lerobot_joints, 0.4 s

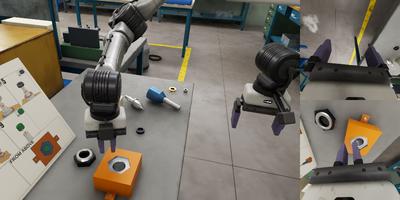R joints 37 38 -41 66 50 -82 -12, 565 -404 905, 1 0 -100, -42 91 -1, 17. L joints 46 9 -70 90 46 -98 70, 447 -35 968, 0 0 -100, 0 -100 0, 94. Torso joints 511. Camera 960 -215 1319, -83 -17 -53, -23 97 4
{"right_j1.pos": 37.3, "right_j2.pos": 38.1, "right_j3.pos": -40.6, "right_j4.pos": 65.9, "right_j5.pos": 50.3, "right_j6.pos": -82.1, "right_j7.pos": -12.0, "right_grip.pos": 18, "left_j1.pos": 46.0, "left_j2.pos": 9.0, "left_j3.pos": -70.5, "left_j4.pos": 90.3, "left_j5.pos": 46.2, "left_j6.pos": -98.1, "left_j7.pos": 70.3, "left_grip.pos": 100, "t1.pos": 511.3}

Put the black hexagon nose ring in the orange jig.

{"right_j1.pos": 37.3, "right_j2.pos": 38.1, "right_j3.pos": -40.6, "right_j4.pos": 65.9, "right_j5.pos": 50.3, "right_j6.pos": -82.1, "right_j7.pos": -12.0, "right_grip.pos": 75, "left_j1.pos": 46.0, "left_j2.pos": 9.0, "left_j3.pos": -70.5, "left_j4.pos": 90.3, "left_j5.pos": 46.2, "left_j6.pos": -98.2, "left_j7.pos": 70.3, "left_grip.pos": 100, "t1.pos": 511.3}
